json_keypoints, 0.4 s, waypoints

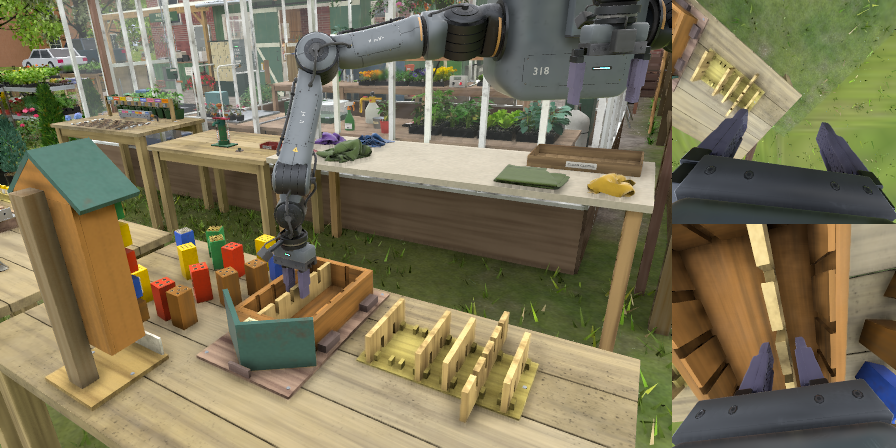R 218 -652 74, 0 0 -100, -50 -87 0, 32. L 318 -40 527, 0 0 -100, 0 100 0, 94. Base. Camera 1220 -489 657, -92 -5 -38, -4 100 -5
{"right": {"points": [217.8, -651.5, 193.8, 231.1, -629.3, 73.7, 205.1, -674.3, 73.8]}, "left": {"points": [318.3, -39.7, 647.3, 318.2, 17.3, 527.3, 318.2, -96.7, 527.3]}, "base": [0.0, 0.0, 0.000]}

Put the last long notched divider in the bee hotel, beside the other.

{"right": {"points": [217.3, -651.4, 197.2, 231.7, -627.3, 77.2, 203.4, -676.1, 77.2]}, "left": {"points": [318.3, -39.7, 647.5, 318.2, 17.3, 527.5, 318.2, -96.7, 527.5]}}
